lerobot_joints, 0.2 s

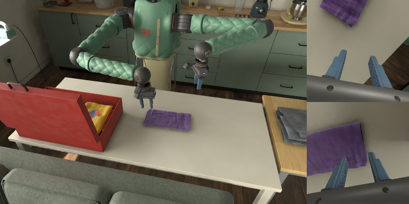R joints 82 17 -81 89 84 -91 71, 798 118 896, 0 11 -99, 0 -99 -11, 42. L joints 116 65 -110 114 101 -89 -23, 687 383 1012, 0 0 -100, -94 -35 0, 45. Torso joints 578. Base. Camera 1757 355 1739, -76 -16 -64, -21 98 1
{"right_j1.pos": 81.8, "right_j2.pos": 17.1, "right_j3.pos": -80.7, "right_j4.pos": 89.4, "right_j5.pos": 83.7, "right_j6.pos": -90.6, "right_j7.pos": 71.2, "right_grip.pos": 38, "left_j1.pos": 116.0, "left_j2.pos": 65.2, "left_j3.pos": -110.1, "left_j4.pos": 114.2, "left_j5.pos": 100.5, "left_j6.pos": -88.9, "left_j7.pos": -22.7, "left_grip.pos": 41, "t1.pos": 578.3, "forward.pos": 0.0, "left.pos": 0.0, "turn_left.pos": 0.0}

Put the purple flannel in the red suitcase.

{"right_j1.pos": 81.7, "right_j2.pos": 17.1, "right_j3.pos": -80.8, "right_j4.pos": 89.4, "right_j5.pos": 83.5, "right_j6.pos": -90.5, "right_j7.pos": 71.1, "right_grip.pos": 38, "left_j1.pos": 116.0, "left_j2.pos": 65.2, "left_j3.pos": -110.1, "left_j4.pos": 114.2, "left_j5.pos": 100.5, "left_j6.pos": -88.9, "left_j7.pos": -22.7, "left_grip.pos": 41, "t1.pos": 578.2, "forward.pos": -0.1, "left.pos": 0.2, "turn_left.pos": 0.0}
